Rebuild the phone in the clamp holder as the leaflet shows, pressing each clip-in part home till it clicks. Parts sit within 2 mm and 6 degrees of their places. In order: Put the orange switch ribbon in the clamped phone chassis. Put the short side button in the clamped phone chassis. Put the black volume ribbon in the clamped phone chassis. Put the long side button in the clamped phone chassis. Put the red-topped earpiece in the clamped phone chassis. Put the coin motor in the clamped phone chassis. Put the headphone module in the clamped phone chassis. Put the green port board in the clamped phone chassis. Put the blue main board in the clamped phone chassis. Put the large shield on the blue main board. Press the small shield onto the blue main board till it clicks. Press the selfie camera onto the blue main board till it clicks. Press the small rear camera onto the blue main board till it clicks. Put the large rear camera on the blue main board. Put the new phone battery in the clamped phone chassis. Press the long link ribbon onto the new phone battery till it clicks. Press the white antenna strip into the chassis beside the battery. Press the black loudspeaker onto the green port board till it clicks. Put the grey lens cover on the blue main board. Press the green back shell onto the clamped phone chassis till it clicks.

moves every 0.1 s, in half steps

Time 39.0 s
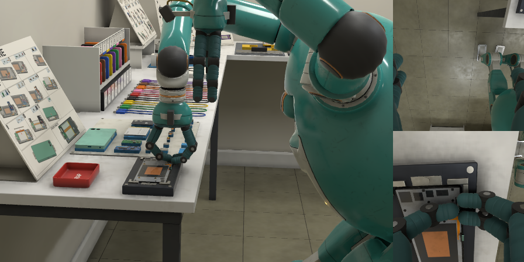C515 R489613612501600500600499493000t500491629i512507630m488507631e498529681 L507550524499600501509500600126t500575645i512426647m488426647e556527479

Rt500494500i500507500m500507500
Ri500507500
Ri500504500
Rt500499501
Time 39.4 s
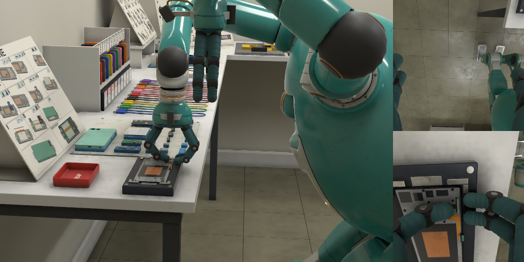C515 R489613612501600500600499493011t500486629i512514630m488513631e498529681 L507549524499600501509500600126t500575645i512426647m488426647e556527479

Rt500499501
hold
hold
R500496500
R498492501
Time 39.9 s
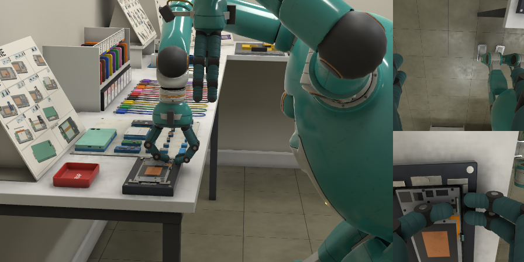C515 R489613612501600500600499493011t500485629i512514630m488514631e498529681 L507550524499600501509500600126t500575645i512426647m488426647e556527479

R499488503
R501482511
R504476522
R503472540
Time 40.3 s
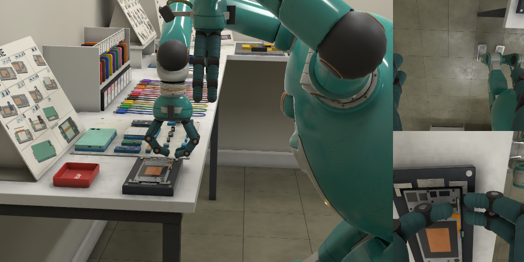C515 R489609614501600500600499493011t500485630i512514630m488514631e499526684 L507550524499600501509499600126t500575645i512426647m488426647e556527479

R507476561
R508488583
R511498594
R511502599e537494589
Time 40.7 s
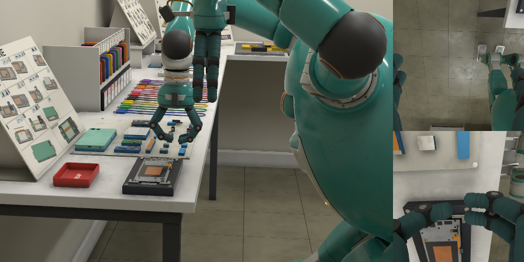C515 R491606631500600499600500493011t500485630i512514630m488514631e504524700 L507550524499600501509499600126t500575645i512426647m488426647e556527479

R511502599e544492585
R510500597
R510500597502502499500
R511500599
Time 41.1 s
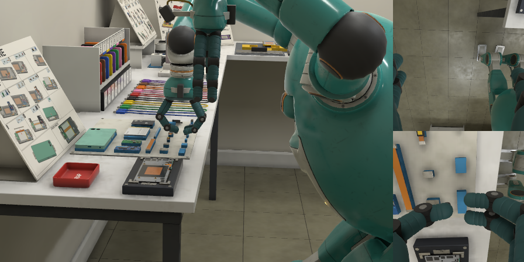C515 R494606653500600500600500493011t500485630i512514630m488514631e515524719 L507550524499600501509499600126t500575645i512426647m488426647e556527479

R511502599
R510508597500500500500
R510516592e567510559
R510522577e556508544
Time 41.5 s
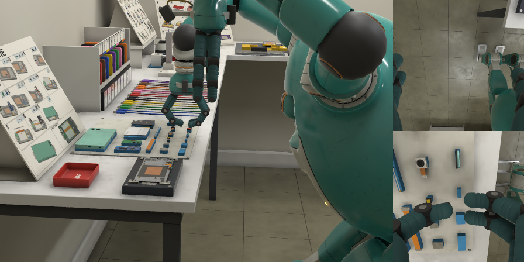C515 R496607671500600500600500492011t500485630i512514630m488514631e530526735 L507549524499600501509499600126t500575645i512426647m488426647e556527479

R507524557
R504522536
R501516522
R500512509
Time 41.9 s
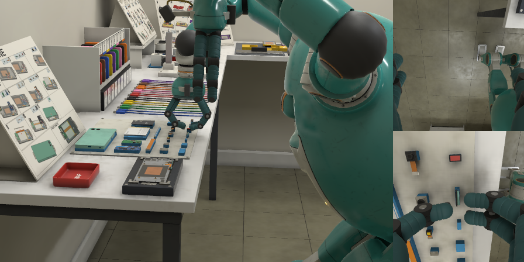C515 R497613683500600500600500492011t500485630i512514630m488514631e537528740 L507550524499600501509500600126t500575645i512426647m488426647e556527479

R499506503
hold
hold
R500504500500502500500
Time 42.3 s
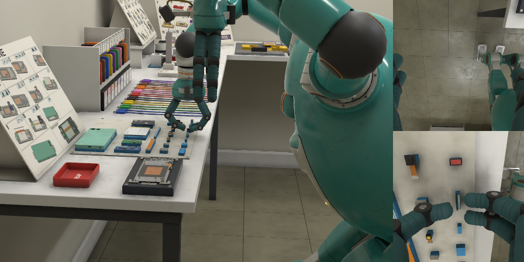C515 R497613683500600500600500492011t500485630i512514630m488514631e537528740 L507550524499600501509500600126t500575645i512426647m488426647e556527479

R499508498
R499508498500502500500
R500508500
R501508502
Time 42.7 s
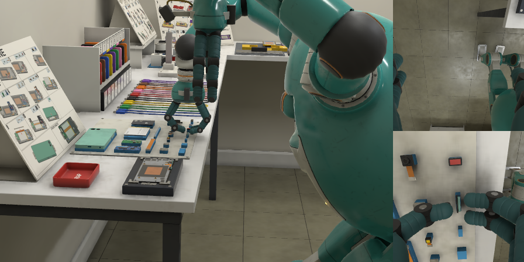C515 R497615683500600500600500491011t500485630i512514630m488514631e536529740 L507550524499600501509500600126t500575645i512426647m488426647e556527479

R500508500
hold
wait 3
R500498500
hold
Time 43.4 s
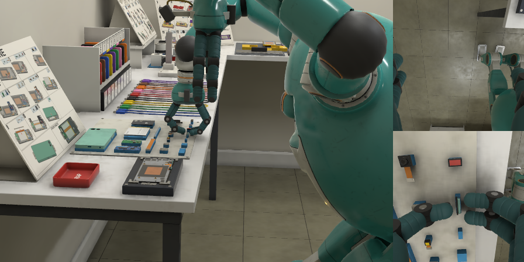C515 R497616683500600500600500491011t500485630i512514630m488514631e536529740 L507550524499600501509500600126t500575645i512426647m488426647e556527479

hold
hold
Rt500505500i500496501m500495500
hold
Rt500505500i500495500m500495500
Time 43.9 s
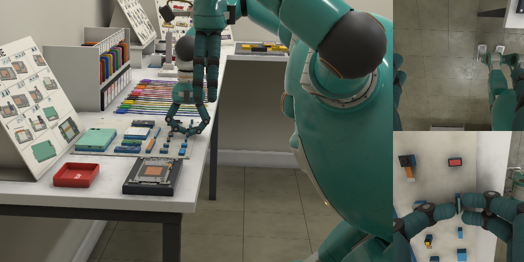C515 R497616683500600500600500491005t500488630i512512631m488511631e536529740 L507550524499600501509500600126t500575645i512426647m488426647e556527479

Rt500504500i500495500m500495500
Rt500504500i500495500m500495500
Rt500504500i500495500
Rt500500499i500499499m500499499
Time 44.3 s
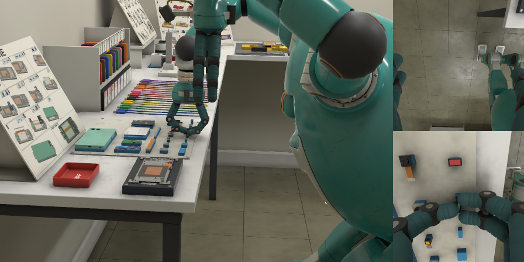C515 R497616683500600500600500491000t500491631i512507632m488507632e536529740 L507549524499600501509500600126t500575645i512426647m488426647e556527479

Rt500501498i500499498m500498498
hold
Rt500503498i500498499m500497499
hold
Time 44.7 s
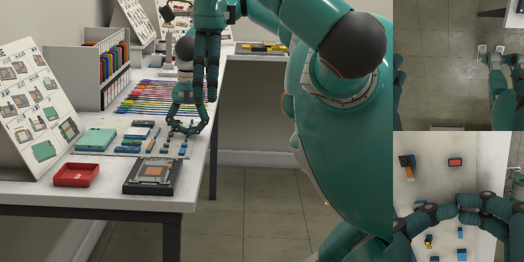C515 R497616683500600500600500491000t500491630i512507631m488507631e536529740 L507550524499600501509500600126t500575645i512426647m488426647e556527479

R500498500
R500492500
R500486496
R499480489
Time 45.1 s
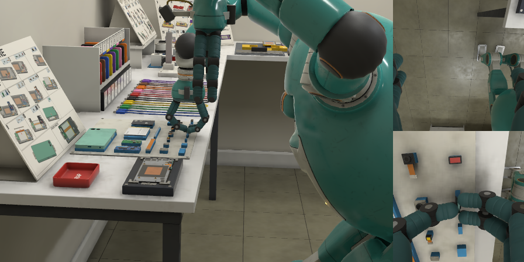C515 R497614682500600500600500491000t500491630i512507631m488507631e536529740 L507549524499600501509500600126t500575645i512426647m488426647e556527479

R498474472
R496470453
R494470435e454476459
R491478416e438478443
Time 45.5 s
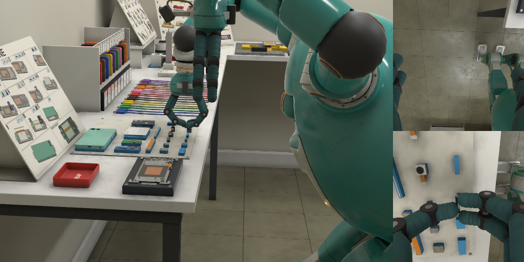C515 R496607671500600500600500491000t500491630i512507631m488507631e530525735 L507550524499600500509500600126t500575645i512426647m488426647e556527479

R491486405
R491494400
R492498402
R492500402e440494415
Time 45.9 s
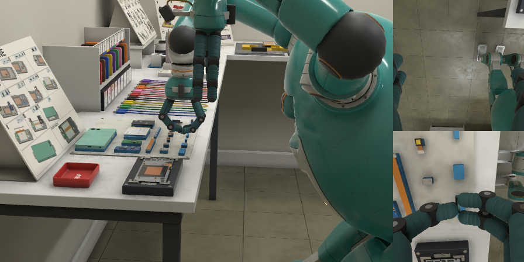C515 R494606649501600500600499491000t500491630i512507631m488507631e514524719 L507549524499600500509500600126t500575645i512426647m488426647e555527479

R492500402
R491500400500498500500
R490500403
R490500403
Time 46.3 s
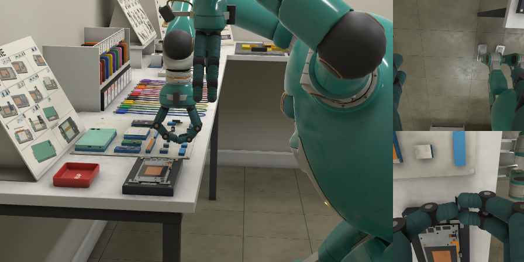C515 R492606628501600501600499492000t500491630i512507631m488507631e503524699 L507550524499600500509500600126t500575645i512426647m488426647e556527479

R492504411e475502419
R493510428
R495514447
R498516468
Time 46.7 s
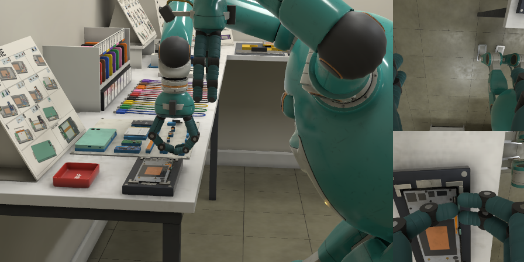C515 R490608613501600500600499492000t500491630i512507631m488507631e499526683 L507550524499600500509500600126t500575645i512426647m488426647e556527479

R499514483
R499512494
R497508499498500501500
hold
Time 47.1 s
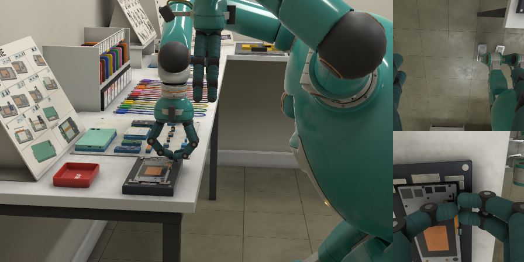C515 R490611612501600500600499492000t500491630i512507631m488507631e498527681 L507550524499600500509500600126t500575645i512426647m488426647e556527479

R501500502t500503499m500496498
hold
hold
R500502500500498500500
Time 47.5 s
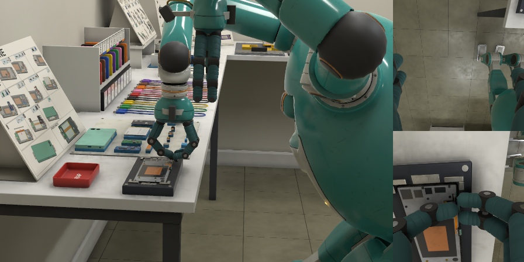C515 R490611612501600500600499492000t500491630i512507631m488507631e498527681 L507550524499600501509500600126t500575645i512426647m488426647e556527479

R500504500
R502506499
R502506499
R501506502
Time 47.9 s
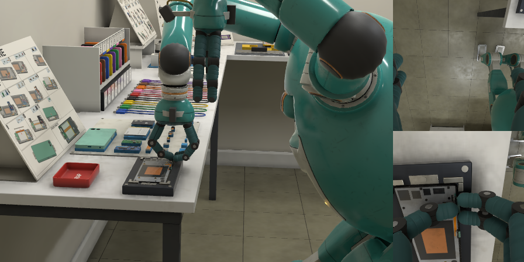C515 R490612612501600500600499493000t500491630i512507631m488507631e498528681 L507550524499600501509500600126t500575645i512426647m488426647e556527479

R501504502
R500502500
hold
hold
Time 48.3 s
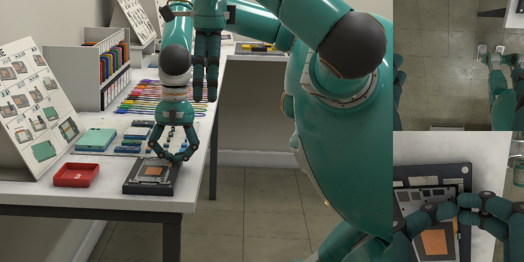C515 R490612612501600500600499493000t500491630i512507631m488507631e498528681 L507549524499600501509500600126t500575645i512426647m488426647e556527479

Rt500501499i500499500m500498499
Rt500501500i500499500m500499500
Rt500498500i500502500m500502500
Rt500497500i500503500m500503500
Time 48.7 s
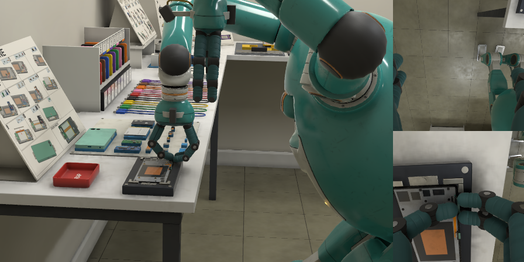C515 R490612612501600500600499493000t500490630i512508631m488507631e498528681 L507550524499600501509500600126t500575645i512426647m488426647e556527479

R500500500t500495500i500505500m500505500
Rt500493500i500506500m500507500
hold
Rt500498499m500503499
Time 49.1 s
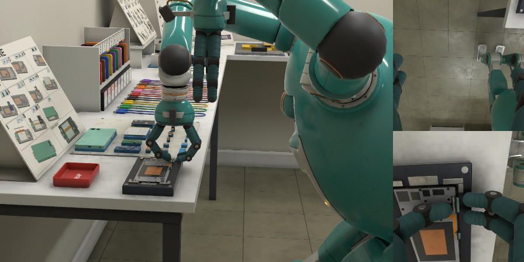C515 R490612612501600500600499493013t500484630i512513631m488514631e498528681 L507550524499600501509500600126t500575645i512426647m488426647e556527479

hold
Rt500501500
Rt500501500
R500498500
hold
R500496500
R500492500
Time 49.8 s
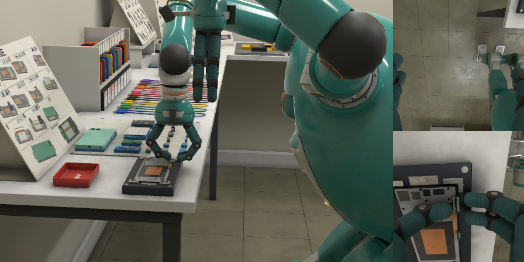C515 R490612612501600500600499493012t500485629i512514631m488514630e498528681 L507550524499600501509500600126t500575645i512426647m488426647e556527479

R500490500
R500492500
R500496500
R500498500
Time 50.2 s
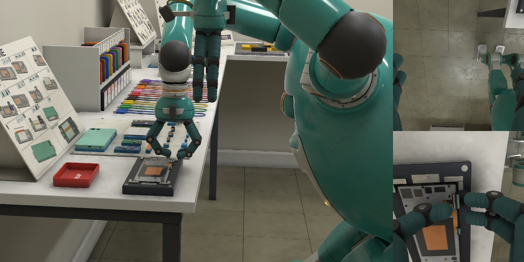C515 R490610612501600500600499493012t500485629i512514631m488514630e498527682 L507550524499600501509500600126t500575645i512426647m488426647e556527479

hold
hold
hold
R506502499
R513506500
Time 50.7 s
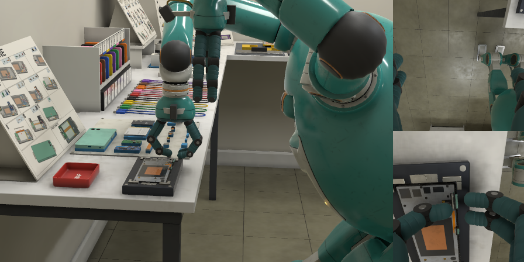C515 R491610612501600500600499493012t500485629i512514631m488514630e498527682 L507550524499600501509500600126t500575645i512426647m488426647e556527479

R515508499
R514508498
R508510498
R503512501
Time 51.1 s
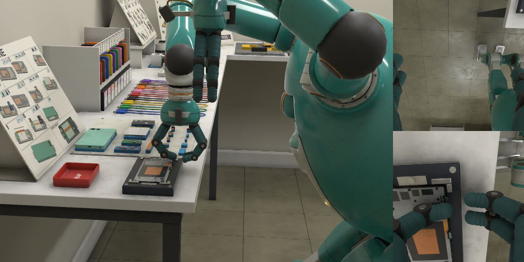C515 R494612612501600500600499493012t500485629i512514631m488514630e498528681 L507550524499600501509500600126t500575645i512426647m488426647e556527479

R500510500
R500508500
hold
hold
R503498501t500499502
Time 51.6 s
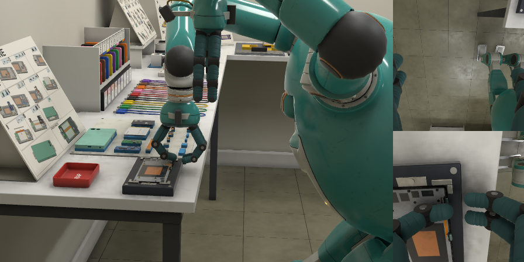C515 R493613612500600499600500493011t500486628i512514631m488514630e498528681 L507550524499600501509500600126t500575645i512426647m488426647e556527479

R503492501
Rt500499502
R500496500t500500501
Rt500500499
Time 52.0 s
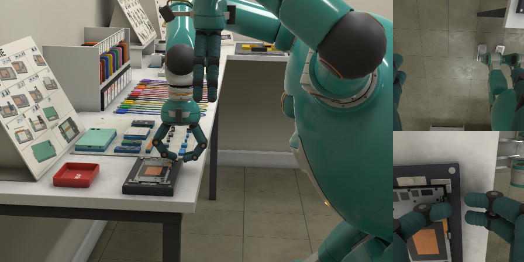C515 R494612612501600500600499493013t500484630i512514631m488514630e498528681 L507550524499600501509500600126t500575645i512426647m488426647e556527479

hold
Rt500499499i500501499m500501500
R500494500i500501500
R500488500
R499482507500504500500i500501500
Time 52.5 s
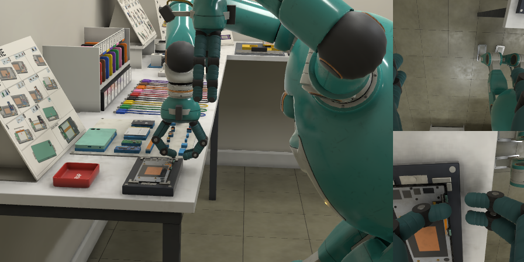C515 R494610612501600500600499492014t500484629i512515631m488515631e498527681 L507550524499600501509500600126t500575645i512426647m488426647e556527479

R500480520500512500500
R502480537500524500500
R501482555499534498500e517476551
R501488577500548500500
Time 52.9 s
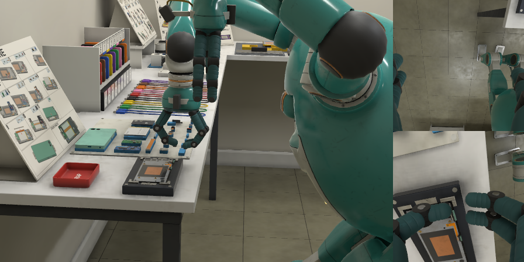C515 R494606622501600499596499472015t500484629i512515631m488515631e501523689 L507549524499600501509499600126t500575645i512426647m488426647e556527479

R502496594502558499500
R504500602502562499500
R503500600500562500500
R503500600500564500500
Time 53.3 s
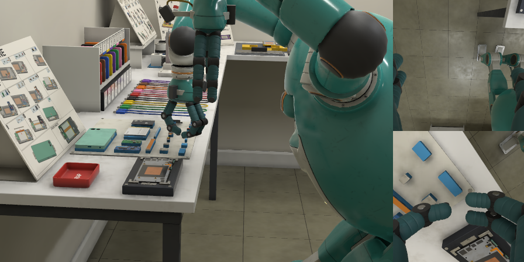C515 R495606644500600499573499431015t500484629i512515631m488515631e509520709 L507550524499600501509499600126t500575645i512426647m488426647e556526479

R503500600502562499500
R501502601502562499500e562498579
R501500601502564499500e567496572
R503500600502562499500
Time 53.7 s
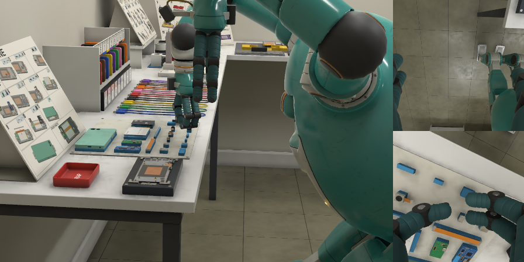C515 R495606666500600499532499405015t500484629i512515631m488515631e523520727 L507550524499600501509499600126t500575645i512426647m488426647e556527479

R503500600502562499500
R503506600502562499500
R503512596501560502500
R503518582501552502500
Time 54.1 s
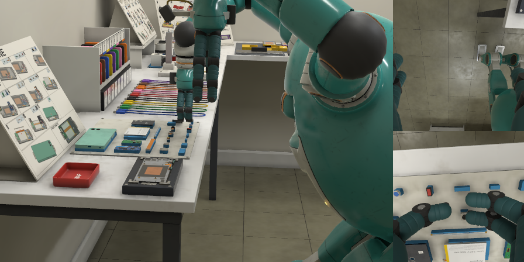C515 R496608687500600499486499401015t500484629i512515631m488515631e539524740 L507549524499600501509499600126t500575645i512426647m488426647e556527479

R502524565502540499500
R501522544502528499500
R501518526500516500500
R499512512500506500500
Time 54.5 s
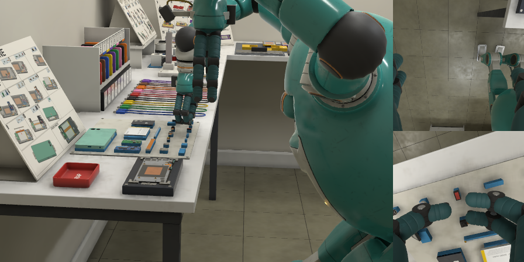C515 R497612696500600499469499405015t500484629i512515631m488515631e546527744 L507550524499600501509499600126t500575645i512426647m488426647e556527479

R499510503
hold
hold
hold
R500504500
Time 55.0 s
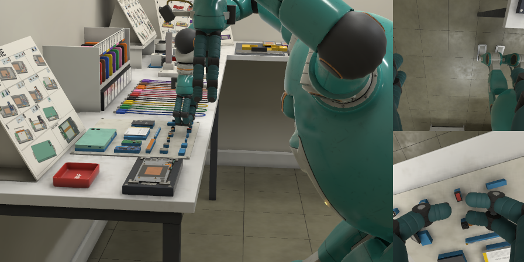C515 R497613696500600499468500405015t500484629i512515631m488515631e545527744 L507550524499600501509500600126t500575645i512426647m488426647e556527479

R500508500e496494497
R502510499
R501510497
R500510500
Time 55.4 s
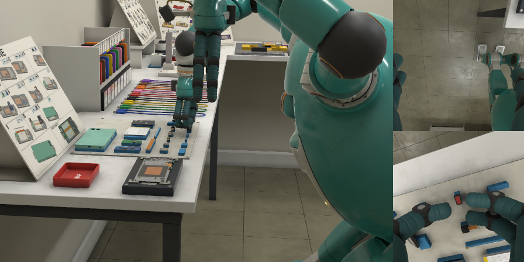C515 R497615695501600499468500405015t500484629i512515631m488515631e545527744 L507550524499600500509500600126t500575645i512426647m488426647e556527479

R500508500
R500506500
R500502500
hold
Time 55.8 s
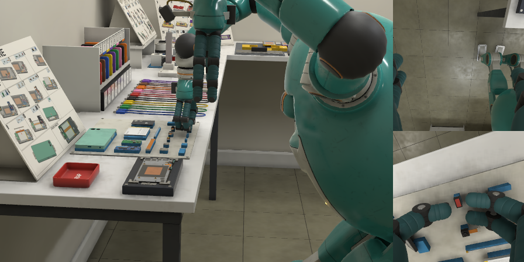C515 R497616695501600499469500405015t500484629i512515631m488515631e544527743 L507550524499600501509500600126t500575645i512426647m488426647e556527479

R500500500498500501500
hold
hold
Rt500504500i500496500m500496500
Rt500505500i500495500m500495500
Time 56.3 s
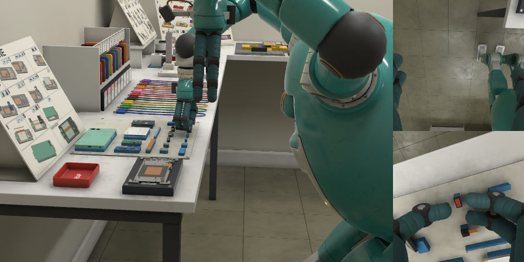C515 R497616695500600499469499405013t500484629i512515631m488515631e545527744 L507550524499600501509500600126t500575645i512426647m488426647e556527479

Ri500495500m500495500
Rt500504500i500495500m500495500
Rt500503500i500495500m500495500
Rt500503500i500495500m500495500
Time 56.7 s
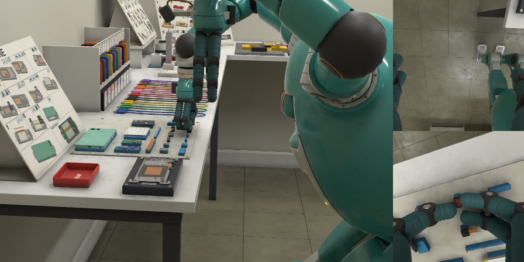C515 R497616695500600499469499405002t500490629i512509631m488508631e545527744 L507550524499600501509500600126t500575645i512426647m488426647e556527479

Rt500504500i500495500m500496500
Rt500500499i500499499m500500499
Rt500501498i500498498m500501499
Rm500501499
